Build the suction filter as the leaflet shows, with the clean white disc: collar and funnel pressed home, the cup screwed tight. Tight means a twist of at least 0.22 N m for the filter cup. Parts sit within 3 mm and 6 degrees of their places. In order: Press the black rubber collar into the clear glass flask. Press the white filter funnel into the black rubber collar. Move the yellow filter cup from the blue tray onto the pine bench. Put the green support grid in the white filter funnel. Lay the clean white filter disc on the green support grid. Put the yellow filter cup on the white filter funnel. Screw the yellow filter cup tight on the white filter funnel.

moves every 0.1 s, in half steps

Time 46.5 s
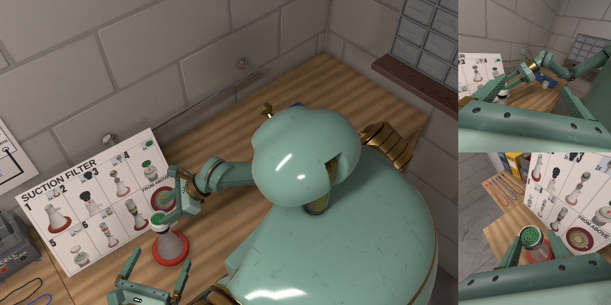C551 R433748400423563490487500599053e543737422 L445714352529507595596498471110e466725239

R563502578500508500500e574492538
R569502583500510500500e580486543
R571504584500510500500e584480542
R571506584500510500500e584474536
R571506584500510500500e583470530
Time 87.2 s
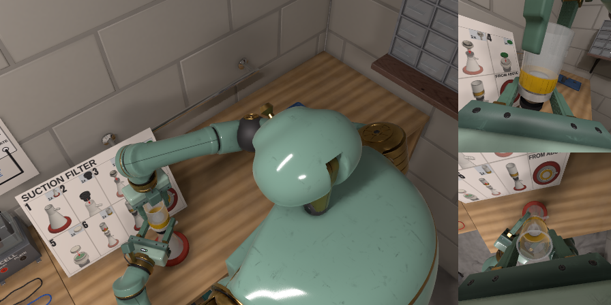C551 R431741396499600500579501561057e498695423 L431756402528499596596500472057e456746290

R499500502499610502500
R497500500500612500500
R497500500499612502500
R499498502499610502500
R499498502499610502500
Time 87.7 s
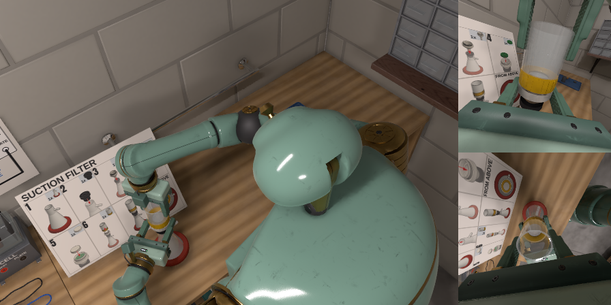C551 R431741396500600500590500457057e497690425 L431756402528499596596500472057e456746290

R497498500499612502500
R497498500499612502500
R497498500499612502500
R499498502499610502500
R499498502499610502500
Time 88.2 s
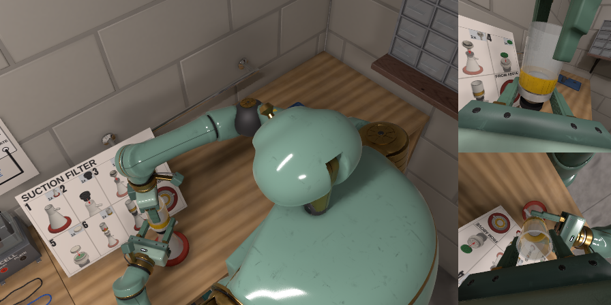C551 R431741396500600500511500401057e497684426 L431756402528499596596500472057e456746290

R497498500499610502500e500486503
R497498500499612502500
R497498500499612502500
R497498500499610502500
R497498500499608502500
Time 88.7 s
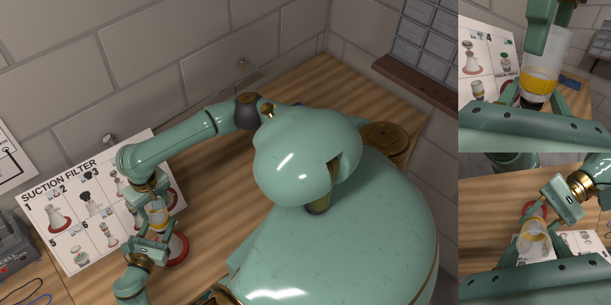C551 R431741397500600500422500437057e496680426 L431756402529499596596500471057e456745290

R498498499499596502500
R500498497497578500500
R498500496497546500500
L499510504499496502500
R497500498
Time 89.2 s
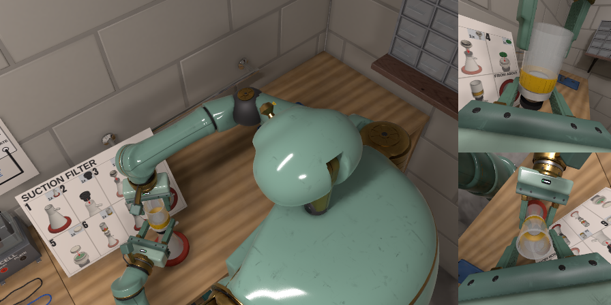C551 R431741397500600501401500485058e496676426 L431756401530499595595500470056e455745290

hold
R497500498499504502518
hold
hold
hold
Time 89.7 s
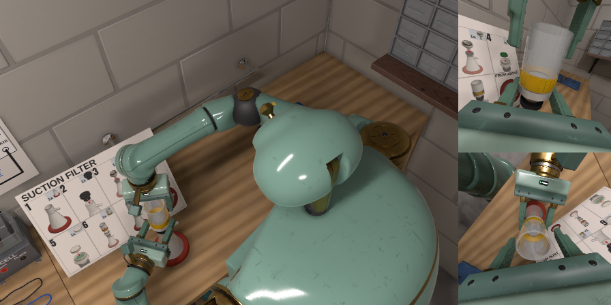C551 R430741396499600500401499486076e496676426 L431756401529499596596500471056e456745290

R499498502 L499510504499498502529
R499488502
R499476502 L499502504500500500500
R501462498
R502452497
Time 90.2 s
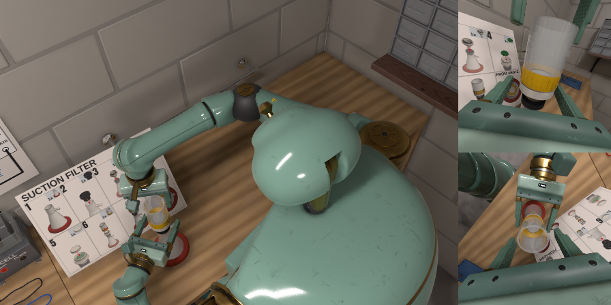C551 R430735396499600500401499487076e496673427 L431758402528500596596500472085e456745290

R508452499
R517456501 L501500498
R537466499498500499500 L499498489
R552476495 L496496473
R562484493 L490496454
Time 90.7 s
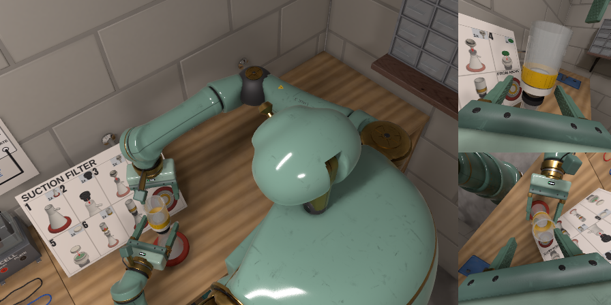C551 R439726396499600499401499486076e500666432 L430757398528500596596500472085e456745288

R566486494 L486494438
R565486495 L480492428
R561488494 L481494424
R549490496 L482494427
R537492496 L482494432
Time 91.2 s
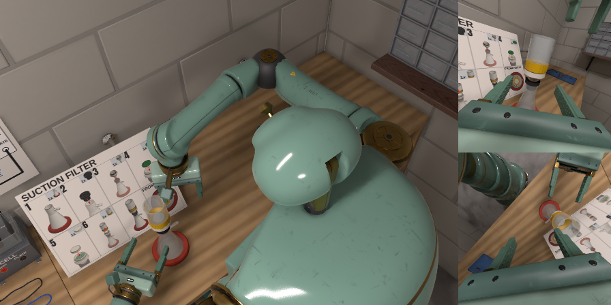C551 R453723394499600500401499487076e509661441 L425756380528500596596500472085e455742274

R520496498 L485494448e505492468
L490498464
R503500500 L496498482
hold
hold
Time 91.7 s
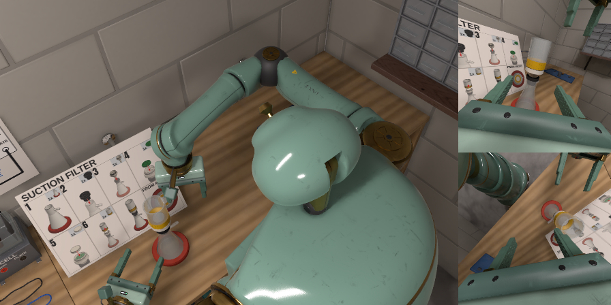C551 R455722394500600499401499487076e510660442 L423755373528500596596500472085e456741268

hold
hold
hold
hold
hold
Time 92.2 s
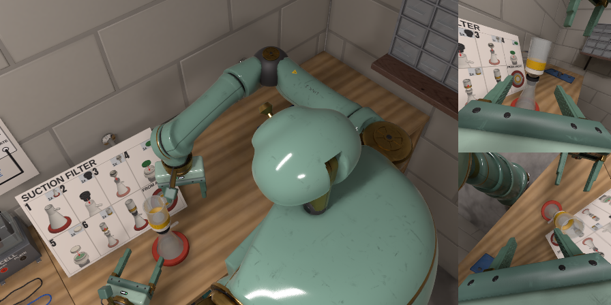C551 R455722394500600499401500487076e510660442 L423755373528500596596500472085e456741268

hold
hold
hold
hold
hold
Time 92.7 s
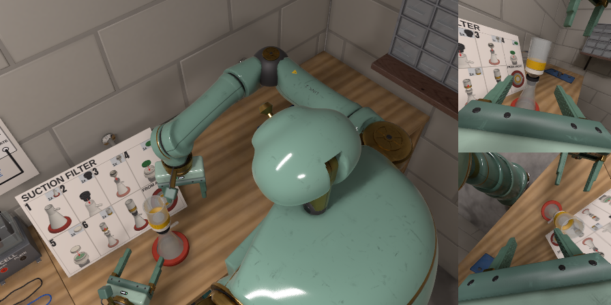C551 R455722394500600499401500487076e510660442 L423755373528500596596500472085e456741268

done
